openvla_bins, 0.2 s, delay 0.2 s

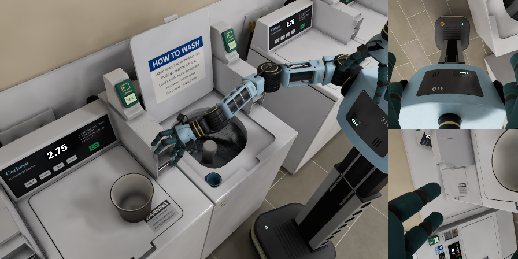R -120 69 1048, -87 48 10, 36 48 80, 96, tips 18 -20 131, 19 92 115, -19 92 115, -19 -19 131. L 454 -129 818, -7 64 77, -36 -73 58, 112, tips 19 66 131, 19 -66 131, -19 -66 131, -19 66 131. Camera 2127, 7 -64 -77

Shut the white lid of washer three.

136 131 138 100 119 108 217 128 128 128 128 128 128 128 128 128 128 128 128 128 128 128 128 128 128 255 128 128 128 128 128 128 128 128 128 128 128 128
